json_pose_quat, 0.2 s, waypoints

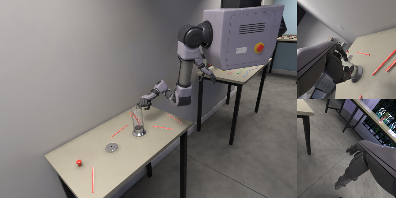R 587 -185 134, 6 1 -100, -56 -82 -4, 96, tips 15 -12 123, 26 105 124, 5 106 125, -16 106 122, -40 102 103. L 308 445 113, -40 34 -85, 21 -87 -45, 6, tips 15 -32 108, 22 -62 109, 5 -44 74, -11 -40 66, -27 -38 59. Base. Camera -819 598 763, 88 -15 -45, -21 -98 -8
{"right": {"position": [0.587, -0.185, 0.134], "rotation": [0.014, -0.955, 0.296, -0.028], "gripper": 0.096, "thumb": [0.015, -0.012, 0.123], "index": [0.026, 0.105, 0.124], "middle": [0.005, 0.106, 0.125], "ring": [-0.016, 0.106, 0.122], "little": [-0.040, 0.102, 0.103]}, "left": {"position": [0.308, 0.445, 0.113], "rotation": [0.209, -0.949, -0.152, 0.180], "gripper": 0.006, "thumb": [0.015, -0.032, 0.108], "index": [0.022, -0.062, 0.109], "middle": [0.005, -0.044, 0.074], "ring": [-0.011, -0.040, 0.066], "little": [-0.027, -0.038, 0.059]}, "base": [0.000, 0.000, 0.000]}

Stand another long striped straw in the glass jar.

{"left": {"position": [0.313, 0.448, 0.092], "rotation": [0.170, -0.953, -0.210, 0.136], "thumb": [0.015, -0.031, 0.108], "ring": [-0.012, -0.040, 0.065]}}
